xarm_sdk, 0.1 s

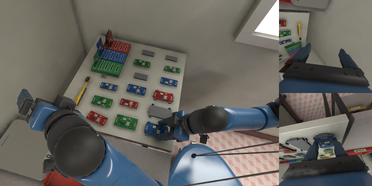R 390 14 20, 54 18 -82, -32 95 0, 49. L 653 217 267, 85 -21 -48, 52 44 73, 94. Base. Camera 363 282 653, 25 -48 -84, -84 -54 6
right.set_servo_cartesian([389.6, 14.5, 20.3, 179.9, 34.8, -161.6])
right.set_gripper_position(443)
left.set_servo_cartesian([652.8, 217.1, 266.6, 123.6, 29.0, 93.8])
left.set_gripper_position(846)
base.move(0.0, 0.0, 0.0)

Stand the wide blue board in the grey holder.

right.set_servo_cartesian([391.2, 14.1, 32.0, 179.6, 34.8, -162.3])
right.set_gripper_position(372)
left.set_servo_cartesian([653.1, 217.3, 266.4, 123.6, 29.0, 93.8])
base.move(-0.1, 0.0, 0.0)
